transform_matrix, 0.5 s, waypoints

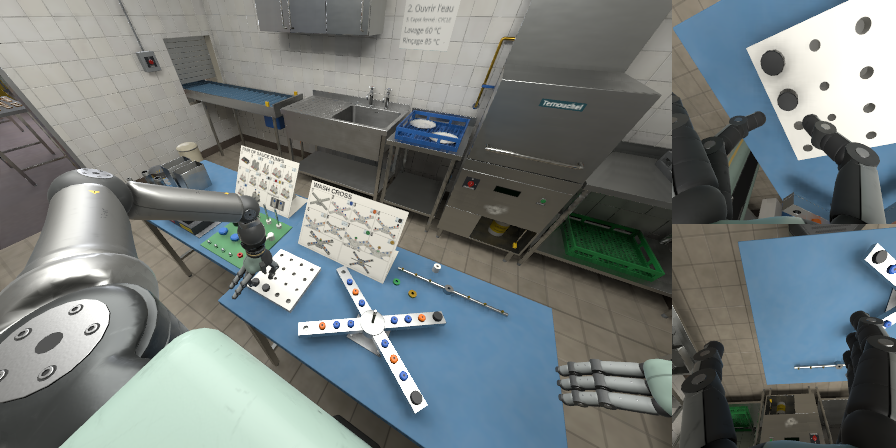R 397 -322 336, 0 0 -100, 0 100 0, 126, tips 0 -75 145, 23 74 147, 0 74 147, -23 74 147. L 379 497 85, -9 3 -100, 91 -41 -9, 38, tips 0 29 145, 23 -101 131, 0 -27 146, -23 -103 129. Base. Head 30 43. Camera 125 43 787, 63 37 -69, 50 -86 0
right matrix: -1.000 -0.002 -0.003 0.397 -0.002 1.000 -0.002 -0.322 0.003 -0.002 -1.000 0.336; gripper: 0.126; thumb: 0.000 -0.075 0.145; index: 0.023 0.074 0.147; middle: 0.000 0.074 0.147; ring: -0.023 0.074 0.147
left matrix: 0.407 0.909 -0.086 0.379 0.913 -0.406 0.029 0.497 -0.008 -0.090 -0.996 0.085; gripper: 0.038; thumb: 0.000 0.029 0.145; index: 0.023 -0.101 0.131; middle: 0.000 -0.027 0.146; ring: -0.023 -0.103 0.129
base: 0.000 0.000 0.000
head: 0.528 0.757

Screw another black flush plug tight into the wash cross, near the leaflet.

right matrix: -1.000 -0.002 -0.003 0.397 -0.002 1.000 -0.003 -0.322 0.003 -0.003 -1.000 0.336
left matrix: 0.408 0.909 -0.084 0.379 0.913 -0.406 0.033 0.502 -0.004 -0.090 -0.996 0.085; thumb: 0.000 0.030 0.144; index: 0.023 -0.103 0.129
